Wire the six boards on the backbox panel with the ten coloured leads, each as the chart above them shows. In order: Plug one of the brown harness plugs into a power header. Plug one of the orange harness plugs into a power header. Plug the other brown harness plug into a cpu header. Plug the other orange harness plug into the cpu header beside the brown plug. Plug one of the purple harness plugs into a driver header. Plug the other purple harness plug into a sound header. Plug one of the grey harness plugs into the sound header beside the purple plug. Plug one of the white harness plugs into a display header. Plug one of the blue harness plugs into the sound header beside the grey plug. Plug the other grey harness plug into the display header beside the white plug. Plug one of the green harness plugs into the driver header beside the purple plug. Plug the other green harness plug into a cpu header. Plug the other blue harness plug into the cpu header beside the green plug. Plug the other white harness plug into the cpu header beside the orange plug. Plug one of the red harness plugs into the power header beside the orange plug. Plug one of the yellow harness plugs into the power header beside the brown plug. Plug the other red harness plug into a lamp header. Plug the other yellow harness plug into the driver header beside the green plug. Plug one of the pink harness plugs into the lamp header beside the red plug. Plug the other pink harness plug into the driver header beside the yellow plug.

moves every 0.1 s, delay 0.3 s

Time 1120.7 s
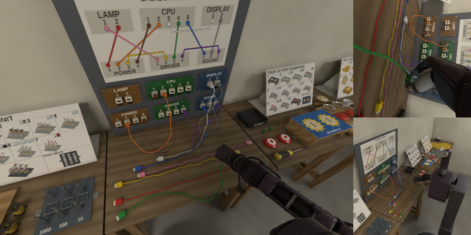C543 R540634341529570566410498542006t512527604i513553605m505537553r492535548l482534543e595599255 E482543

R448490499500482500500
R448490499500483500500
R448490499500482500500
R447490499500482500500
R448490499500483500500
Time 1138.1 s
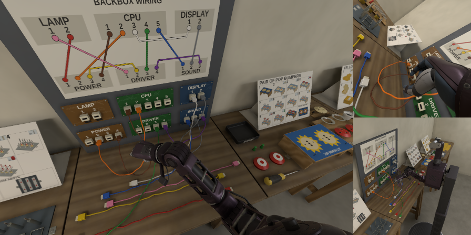C543 R461621329470589535409462517017t513518604i513560605m505536562r492534555l482533550e542623278 E482543

R499478499e500479501
R499479499e500479500
R499479499e500479500
R499480499e500479500
R499480499e500480499
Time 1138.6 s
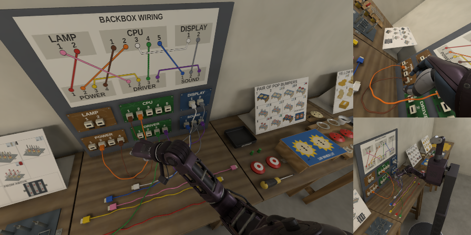C543 R461620329470589535409462517017t513518604i513560605m505536562r492534555l482533550e542623279 E482543

R499482500e500480499
R498487500e501481497
R499494499e501489497
hold
hold
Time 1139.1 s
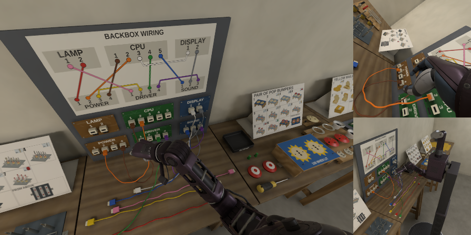C543 R461621329470589535409462517017t513518604i513560605m505536562r492534555l482533550e542624278 E482543

hold
hold
B499501501
B493506507
B481515518
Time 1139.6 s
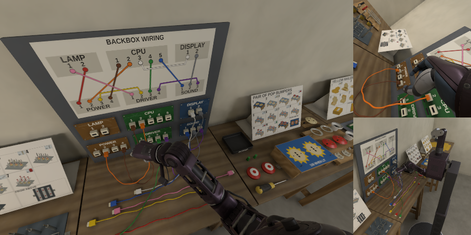C543 R461621329470589535409462517017t513518604i513560605m505536562r492534555l482533550e542624278 E482543

B469524530
B461530537
B460531538
B464528534
B475519524
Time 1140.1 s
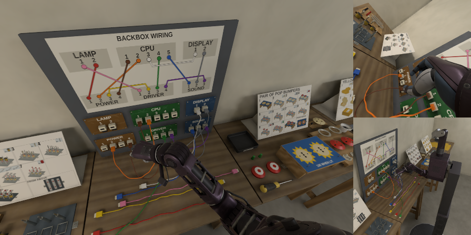C543 R460621327469589535409462517017t513518604i513560605m505536562r492534555l482533550e539624274 E482543

B488509512
B500508507
B507519513
B511534523
R489500497 B514546531
